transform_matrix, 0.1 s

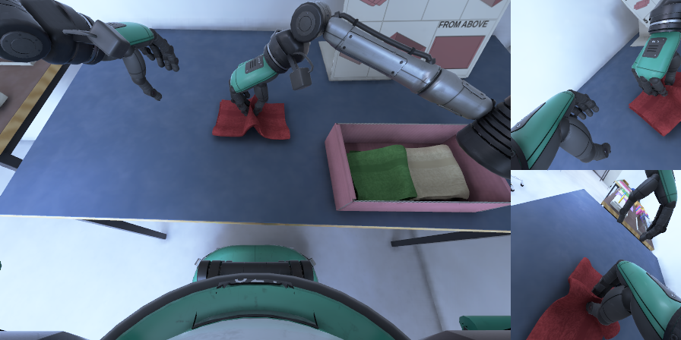R 501 18 42, 1 2 -100, 3 100 2, 5, tips 14 29 124, 17 49 125, 3 49 126, -13 47 121, -28 49 109. L 506 188 132, 15 -10 -98, -94 31 -17, 60, tips 15 -10 124, 21 -84 126, 4 -84 125, -13 -85 122, -28 -87 109. Base. Head 0 52. Camera 165 0 411, 43 0 -90, 0 -100 0
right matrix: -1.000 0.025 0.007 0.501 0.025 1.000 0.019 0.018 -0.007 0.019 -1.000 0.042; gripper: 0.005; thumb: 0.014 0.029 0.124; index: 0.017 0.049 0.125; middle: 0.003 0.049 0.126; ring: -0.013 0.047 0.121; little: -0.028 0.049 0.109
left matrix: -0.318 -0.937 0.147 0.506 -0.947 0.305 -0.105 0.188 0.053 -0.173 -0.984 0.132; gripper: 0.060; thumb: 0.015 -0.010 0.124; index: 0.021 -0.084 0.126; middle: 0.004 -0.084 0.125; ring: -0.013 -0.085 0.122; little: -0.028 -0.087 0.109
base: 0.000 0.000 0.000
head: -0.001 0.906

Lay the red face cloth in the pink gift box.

right matrix: -1.000 0.024 0.011 0.500 0.025 1.000 0.018 0.018 -0.010 0.018 -1.000 0.070; gripper: 0.000; thumb: 0.017 0.053 0.116; index: 0.019 0.036 0.119; middle: 0.004 0.042 0.122
left matrix: -0.317 -0.936 0.150 0.505 -0.947 0.304 -0.104 0.188 0.052 -0.175 -0.983 0.159; thumb: 0.015 -0.009 0.125; index: 0.021 -0.085 0.126; ring: -0.013 -0.084 0.122; little: -0.027 -0.087 0.110
